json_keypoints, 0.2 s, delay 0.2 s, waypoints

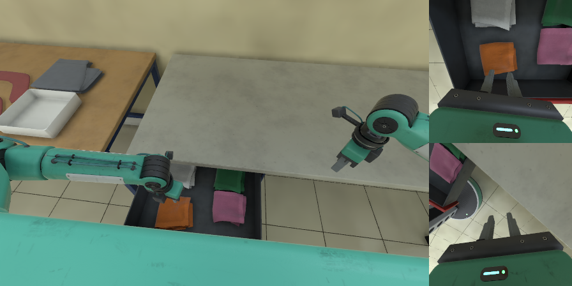R 446 -341 964, 0 0 -100, 75 -66 0, 29. L 348 186 805, 1 0 -100, -21 -98 -1, 29. Base. Head 6 54. Camera 127 6 1469, 58 6 -81, 10 -100 0
{"right": {"points": [446.4, -340.7, 1084.0, 428.1, -324.9, 963.9, 464.6, -357.3, 964.0]}, "left": {"points": [346.3, 185.3, 924.5, 342.9, 161.9, 804.4, 352.9, 209.9, 804.7]}, "base": [0.0, 0.0, 0.000], "head": [0.098, 0.947]}

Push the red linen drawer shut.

{"right": {"points": [445.8, -340.7, 1084.1, 427.5, -325.1, 964.0, 464.2, -357.3, 964.2]}, "left": {"points": [328.2, 179.8, 920.8, 338.3, 161.6, 800.1, 357.9, 206.3, 805.0]}, "base": [0.3, -0.1, 0.000]}
